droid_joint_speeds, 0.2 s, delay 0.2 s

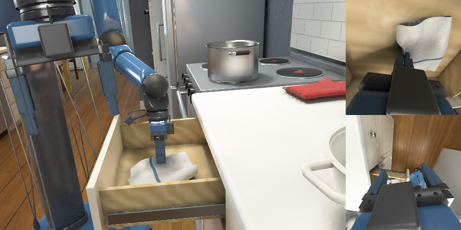R joints 6 45 66 0 -104 20, 697 -282 1081, 12 -1 -99, -43 -90 -4, 94. L joints -16 7 71 5 -71 60, 468 86 774, 10 -11 -99, 71 -69 15, 7. Torso joints 791. Camera 1048 -461 1206, -64 68 -35, 74 67 -7

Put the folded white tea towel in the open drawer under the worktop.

[0.00, 0.00, 0.01, 0.00, -0.01, 0.00, 0.00, 0.01, -0.02, 0.02, 0.00, 0.00, -0.01, 0.92, 0.000]
